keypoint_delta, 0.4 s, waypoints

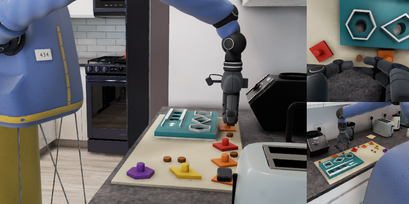R 255 317 1235, 0 100 0, 17 0 99, 22, tips 0 -23 158, 15 22 160, -15 21 160. Camera 370, 0 19 98, 100 0 0

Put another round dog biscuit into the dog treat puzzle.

R499538504503499503502499494t500500500i500500500m500499500
